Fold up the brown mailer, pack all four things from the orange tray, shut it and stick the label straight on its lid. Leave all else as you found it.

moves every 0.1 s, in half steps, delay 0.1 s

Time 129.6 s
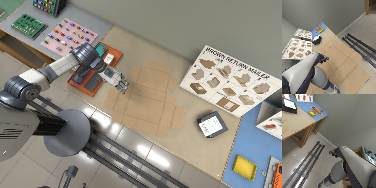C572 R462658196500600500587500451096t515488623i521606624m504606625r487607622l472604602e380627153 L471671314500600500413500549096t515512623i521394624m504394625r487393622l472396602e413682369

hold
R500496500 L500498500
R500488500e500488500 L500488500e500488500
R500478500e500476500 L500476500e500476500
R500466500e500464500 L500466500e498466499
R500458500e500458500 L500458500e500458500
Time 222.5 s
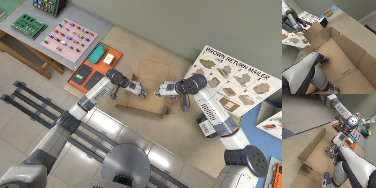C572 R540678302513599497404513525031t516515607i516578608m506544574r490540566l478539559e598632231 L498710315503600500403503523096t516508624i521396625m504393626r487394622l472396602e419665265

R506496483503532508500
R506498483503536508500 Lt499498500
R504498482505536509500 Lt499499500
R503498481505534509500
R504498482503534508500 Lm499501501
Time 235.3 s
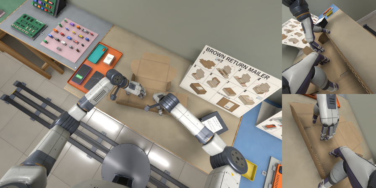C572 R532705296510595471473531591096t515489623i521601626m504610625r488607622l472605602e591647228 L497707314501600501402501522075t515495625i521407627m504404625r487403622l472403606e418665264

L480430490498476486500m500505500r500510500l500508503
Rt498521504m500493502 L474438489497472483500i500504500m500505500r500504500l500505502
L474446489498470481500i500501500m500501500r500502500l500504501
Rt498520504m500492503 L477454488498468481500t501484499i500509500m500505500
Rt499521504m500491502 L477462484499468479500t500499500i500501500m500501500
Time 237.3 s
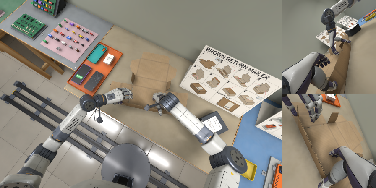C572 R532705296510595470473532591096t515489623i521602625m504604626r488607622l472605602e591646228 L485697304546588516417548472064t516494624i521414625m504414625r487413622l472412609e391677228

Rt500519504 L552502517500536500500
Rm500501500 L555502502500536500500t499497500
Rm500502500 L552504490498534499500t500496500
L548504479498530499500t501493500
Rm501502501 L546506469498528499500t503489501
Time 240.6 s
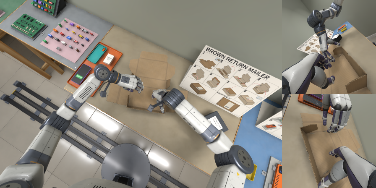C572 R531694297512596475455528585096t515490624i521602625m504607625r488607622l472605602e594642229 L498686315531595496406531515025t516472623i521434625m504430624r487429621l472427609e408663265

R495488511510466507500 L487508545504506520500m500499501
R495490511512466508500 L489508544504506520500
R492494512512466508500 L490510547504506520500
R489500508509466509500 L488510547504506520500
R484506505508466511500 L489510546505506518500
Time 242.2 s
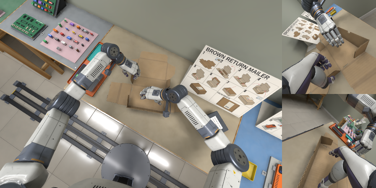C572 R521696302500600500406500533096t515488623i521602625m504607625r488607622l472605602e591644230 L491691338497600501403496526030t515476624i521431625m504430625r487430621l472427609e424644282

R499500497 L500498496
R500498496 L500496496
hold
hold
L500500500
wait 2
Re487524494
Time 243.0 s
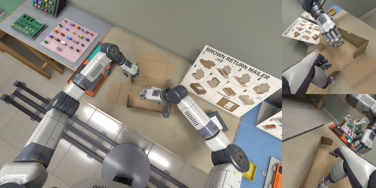C572 R521695301500600500406500533096t515488623i521602625m504607625r488607622l472605602e592644229 L491690338497600501403497526030t515476624i521431625m504430625r487430621l472427609e423645282

Re476546486
Re468554484
R500500500e465550485
Re461548485
Re458546486
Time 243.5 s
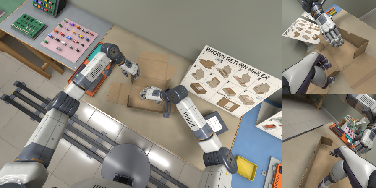C572 R521695301500600500406500533096t515488623i521602625m504607625r488607622l472605602e586654226 L491690338497600501403497526030t515476624i521431625m504430625r487430621l472427609e423645282

Re457544488
hold
hold
L500500500
hold
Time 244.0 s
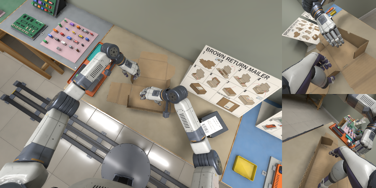C572 R521695301500600500406500533096t515488623i521602625m504607625r488607622l472605602e578662224 L491690338497600501403497526030t515476624i521431625m504430625r487430621l472427609e423645282

hold
L501520503t500495500i500505500m500505500r500505500l500505500
L501538507500498500500
L502542505i500505500m500505500r500505500l501505500
L504532502t500497500i500505500m500505500r500505500l501506500
L505520498t500497500i500505500m500505500r500505500l500506500
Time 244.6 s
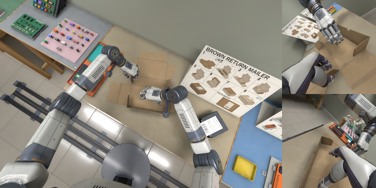C572 R521695301500600500406500533096t515488623i521602625m504607625r488607622l472605602e578662224 L491696339497600501403497525021t515471624i521436625m504435626r487435621l472432609e425646281

L505510498t500497500i500505500m500506500r500505500l500505500
L507504499t500497500i500505500m500506500r500505500l500506500
L507502499t500496500i500505500m500506500r500505500l500506500
L507500499t500496500i500505500m500506500r500505500l500506500
L507500499t500496500i500506500m500506500r500505500l500505500
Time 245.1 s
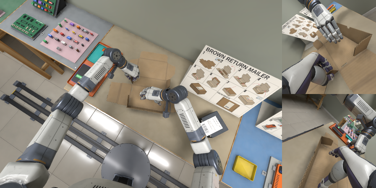C572 R521695301500600500406500533096t515488623i521602625m504607625r488607622l472605602e578662224 L493699338497600501403496525008t515467624i521443626m504444626r487443622l472442610e427647280

Lt500496500r500505500
L504500500t500496500
Lt501487496i500508497m500504498r500506500l500505500
Lt503473488i499515493m500508495
L500500500500504500500t505464480i498521489m501511493
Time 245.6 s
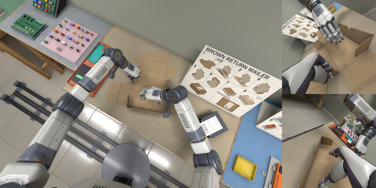C572 R521695301500600500406500533096t515488623i521602625m504607625r488607622l472605602e578662224 L494699338497600501403497525000t515463625i521448626m504449626r487450622l472448610e428647281

L501500498500510500500r502507497
L503498499500512500500t504465480i497522489m501512494
L503498499500512500500i497523489
L504500497500512500500t503466481
R500506500 L504500497500512500500
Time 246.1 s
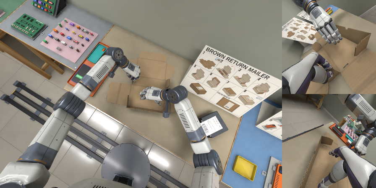C572 R521695301500600500406500533096t515488623i521602625m504607625r488607622l472605602e578662224 L494699338497600501405497532000t517460623i522448626m506450626r488453622l472451610e430645281

R500532500 L504500497500512500500i497524487
R500558500 L504500497500510500500
R500566500 L504500497500506500500
R501558498
R501540498 L500500500
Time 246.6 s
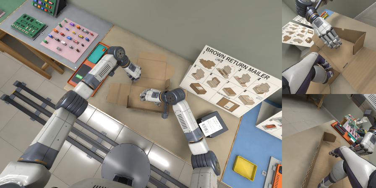C572 R521705301500600500406500533096t515488623i521602625m504607625r488607622l472605602e576664222 L495699337497600501409497541000t517460623i521447626m506451625r488454621l472451610e433643282

R498530499
R500524500
R501528498
R501528498
Ri501504499m499501502
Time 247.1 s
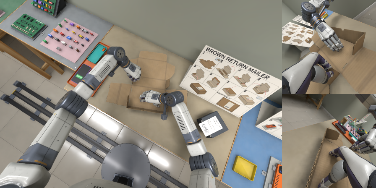C572 R521711302498600502406497533096t515487623i521602625m505605624r488607622l472605602e575666221 L495699337497600502409497541000t517460623i521447626m506451625r488455621l472451610e433643282

Ri501505498m499502502
Rt499502501i500505498 Lt502466481i498525487r500502499
Rt499503501i500501499m498503502
Ri500499500m498504502
Rt499503501i500499501 L500498504
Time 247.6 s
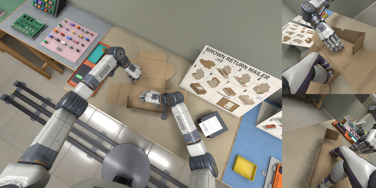C572 R521711302497600503406497533096t515486622i521607623m505604624r488607622l472605602e575666221 L495699337497600502409497541000t517460623i521447626m506451625r488455621l472451610e433643282

Rt499504501m498505502 L501498507
hold
hold
R501530498
Rm497505501
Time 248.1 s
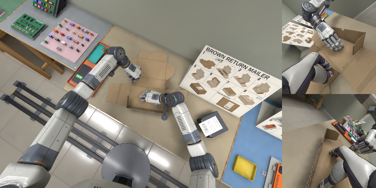C572 R521710302497600503406496533096t515487623i521606624m505605626r488607622l472605602e575666220 L495699337497600502409497541000t517460623i521447626m506451625r488455621l472451610e434643282

Rt499504501
Lt501466481
Rm497506500
hold
hold
hold
Rt499504501m497506500
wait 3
Rt499505501 Lt500467482r501503498
Rm497506499
hold
Rt499506501
R498528499494500495500m497506500
Rt499505501
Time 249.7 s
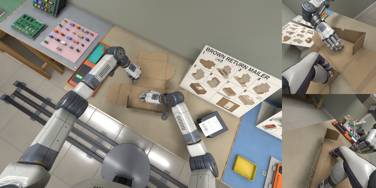C572 R521711302498600502406497533096t515488622i521606624m504606624r488607622l472605602e575666220 L495699337497600502409497541000t517460623i521447626m506451625r488454621l472451610e434643282

R498528499m497505501
hold
hold
Rm497505501
hold
Rm497505501
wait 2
Rt500504500
Rm498504501
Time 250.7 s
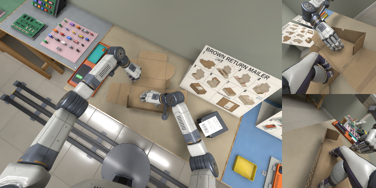C572 R521710302498600502406497533096t515489623i521606624m504607625r488607622l472605602e575666221 L495699337497600502409497541000t517460624i521447626m506451625r488455621l472451610e434643282

hold
hold
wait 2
Lt499467482m499512493r500502499
hold
Rm498503501
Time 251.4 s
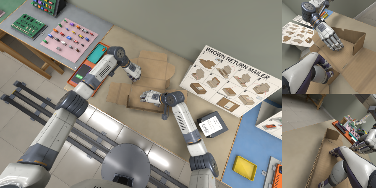C572 R521710302498600502406497533096t515489622i521606624m503609625r488607622l472605602e575666221 L495699337497600502409497541000t516460623i521447626m504451625r488454621l472451610e434643282

Rt499504501 Li497526487m501509495
Rm499501501
Lm502508495
Rt499504501m499500501
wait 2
Rm499500501
hold
Rm499499501
hold
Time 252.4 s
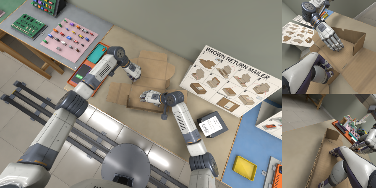C572 R521710302498600502406497533096t515488622i521606624m503608625r488607622l472605602e575666221 L495699337497600502409497541000t516460623i522447626m502451625r487454621l472451610e434643282

hold
Rm500498502
hold
hold
Rm500497502 Lt499467482i496527486
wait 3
Rm500496502
hold
hold
Lt498467483m503509495
R499520497m500495502
R499512497t498505501
R495510493496504496500
R491510487496510496500
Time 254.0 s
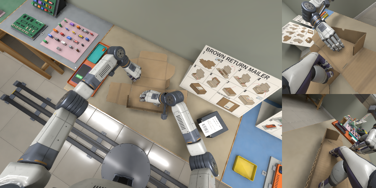C572 R521710302498600502406497534096t514491623i521606624m504606625r488607622l472605602e575666221 L495699338497600502409497541000t516461624i522448626m504451625r488454621l472451610e433643282

R488512483496512496500t500501500
R487512480496514496500t501499500
R486512480496514496500t502496500
R486512482496512496500m503499501
R486512482496512496500m504499501
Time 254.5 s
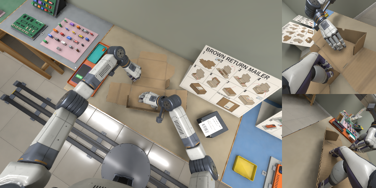C572 R518710299498600502411498546096t515489623i521606624m502604626r488607622l472605602e575668217 L495699338497600501409497541000t516461624i522448626m504451625r488454621l472451610e433643282

R486514482496510496500m504500501
R491518487t501499500m504500501
R497522492m504500501
R501526494
R503530495m503501501
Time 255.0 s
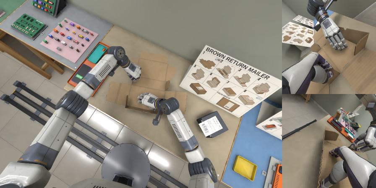C572 R516710297498600503414497551096t514488623i521606624m504605626r488607622l472605602e575670214 L495699337497600501409497541000t516461624i522448626m504451625r487454621l472451610e434643282

Rt503499500
R502530492
Rm502502501
Lt497466481i496527485r501502499
R502526492t503499500
R499512493492494494500m501503501
R496498494494492495500
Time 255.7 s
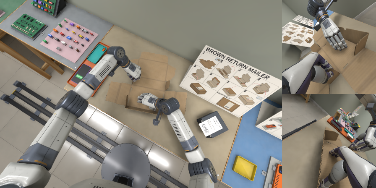C572 R516710298498600503414497551096t514488623i521606624m505605625r488607622l472605602e575670214 L495699337497600502409497541000t516461624i522448626m504451625r488454621l472451610e434643282

R491496491m502502500
R489498486495496497500e493502501
R486498482496496498500t499500500m500499500
R486500482498496499500
R486500484500496500500t499500500
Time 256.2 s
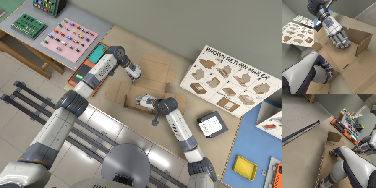C572 R513710294500600500411500547096t516488623i521606624m506608626r488607622l472605602e574670214 L495699338497600502409497541000t515461624i521449626m504451626r488453622l472451610e433643282

R487502487m499499500
R488502488500498500500
R493500492500496500500
R514496512500492500500
R537492534500488500500 Lt499466482i497525486r501505498
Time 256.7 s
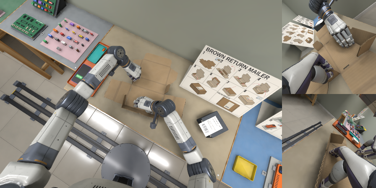C572 R511710292500600500410500543096t514488623i521606624m504607626r488607622l472605602e574671213 L495699338497600502409497541000t515461624i521449626m504450626r488452622l472451610e434643282

R547492545500486500500
R544498542500486500500
R530510530500490500500
R514520516
R504526504
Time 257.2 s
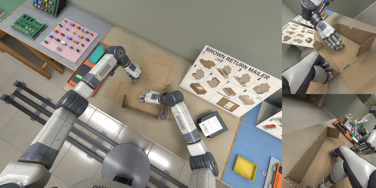C572 R521710301500600500406500533096t515488623i521606624m505607626r488607622l472605602e575666221 L495699338497600502409497541000t515462624i521449625m504451626r487452622l472451610e434643282

R503530499m498499500
R503530499
Rm497499501
hold
Rt500502501m496500502
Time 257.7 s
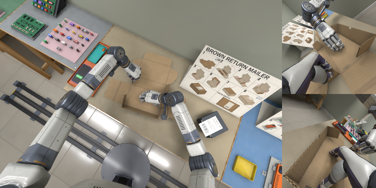C572 R520711302498600502406497533096t515486622i521606624m506606624r488607622l472605602e575666221 L495699337497600502409497541000t515462624i521449625m504451626r488452622l472451610e434643282

L501500503502500501500
Rt500503501 L492498498513498497500
Rm495500502 L485496490524498492500
Rt500503501 L481496484530498488500t500466482
L486498480531500486500
Rm495500502 L489500477533500487500
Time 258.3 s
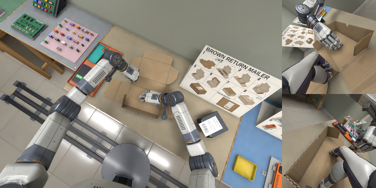C572 R520711302497600502405497532096t515487623i521606624m505606624r488607622l472605602e575666221 L493699336502598517408495540000t514462624i521449625m504450626r488452622l472451610e421651278

Rt501504501m495499502 L490502475533500487500
L492504476533502487500
L492506476533504487500
Rm495497502 L493508474535504488500
Rt500504502m495496503 L492510476529502490500
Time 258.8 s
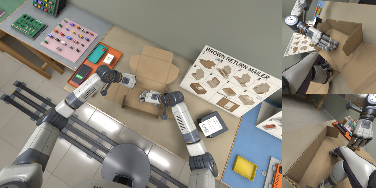C572 R521711302497600502405497532096t515487622i521606624m504609625r488607622l472605602e575666221 L491699331514588546408494539000t514462624i521449625m504451626r488452622l472451610e405661266

L494510477507500499500
Rm495496502 L495510479484500510500
Rt500504501m495495502 L497514483470498516500t501465482
R505528498495502493500 L496520485465498516500
R505528498m497493502 L497526483464496518500
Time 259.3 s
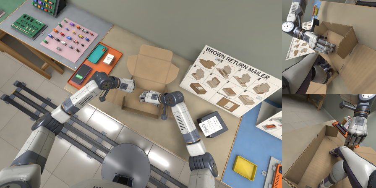C572 R520711302497600502405497532096t515487623i521606624m502610625r488607622l472605602e575666221 L489700326513586549408492539000t514462624i521449626m504451625r488453622l472451610e401662263

Rm499492502 L496532485463496520500
Rt500504501m499491502 L495536488461496521500t504465482m501508496
Rt500505501m500491502 L495538491463498517500
Rm500490502 L496534494473498514500
Rm501489502 Lm500506497r500502499
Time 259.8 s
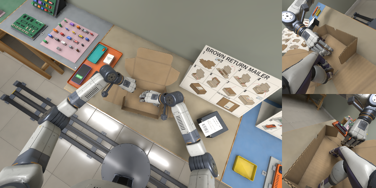C572 R520711302498600502405497532096t515487622i521606624m501610625r488607622l472605602e575666221 L489703322499597522408490538000t513462624i521449626m505452624r488455621l472451610e409659269

Rt501506502 L496522500
R505528498t501507502m502488502
Rt501508502m502487502
Rt500509502
Rt500508502m502486503 Lt505465481i498526486m500506498r500501499
Rt500507502
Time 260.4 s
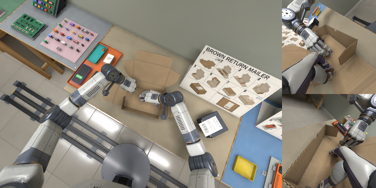C572 R520711302498600502406497533096t516487622i521606624m503610624r488607622l472605602e575666221 L488704321497598519408490538000t513462624i521449626m504452624r488455621l472451610e411658270

Rt499506501m502485503
Rt499505501m502484503
Rm502483503
Rt499505501
Rm502482503
Rm502481503
Rt498505501
Rm503480503
Rm503479503
hold
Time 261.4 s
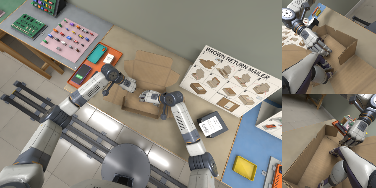C572 R520711302498600502406497533096t516487622i521606624m503609624r488607622l472605602e575666221 L488704321497598519408490538000t514462624i520448626m504451625r487454621l472451610e411658270

Rm502480503
Lt506465482i498527485m501507497r501501500
hold
Rt498504500m501486502
Rm501488502
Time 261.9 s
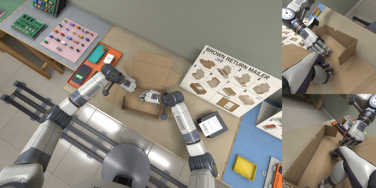C572 R520710302497600503406496533096t515489623i521606624m504601626r488607622l472605602e575666221 L488704321497598519408490538000t514462624i521449626m504451625r488454621l472451610e411658270

Rm501490502
Rt498504501m501491502
Rm501492502
Rm501494502
Rm501495502
Rm501496503
Rm501497503 Lt506465481m500506497
Rm501498502
